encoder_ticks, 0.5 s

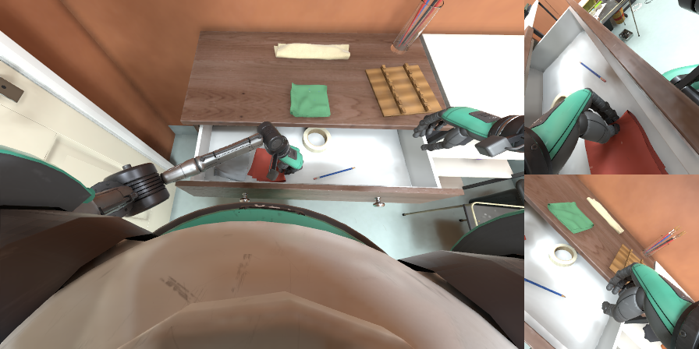R joints 5 121 -42 125 18 -1 82, 374 -393 230, 5 2 -100, 96 28 5, 22, tips 15 28 124, 21 65 125, 4 65 125, -12 66 122, -27 68 109. L joints 28 17 -62 90 43 -65 -34, 331 -53 23, -2 19 -98, -3 98 19, 0, tips 15 -35 124, 22 -50 125, 4 -51 126, -13 -47 122, -28 -49 110. Torso joints 283. Base. Head 6 66. Camera 93 6 642, 33 4 -94, 10 -100 -1
2103,3422,1570,3468,2255,2031,2981,22,15,28,124,21,65,125,4,65,125,-12,66,122,-27,68,109,2371,2243,1339,3072,2541,1308,1661,0,15,-35,124,22,-50,125,4,-51,126,-13,-47,122,-28,-49,110,283,0,0,2048,2112,2797

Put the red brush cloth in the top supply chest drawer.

2103,3422,1570,3468,2255,2031,2981,23,15,28,124,21,66,125,4,66,125,-13,65,122,-27,68,109,2372,2237,1335,3066,2532,1309,1665,0,16,-37,123,21,-54,125,4,-57,125,-13,-55,122,-29,-57,110,283,0,0,2048,2113,2797
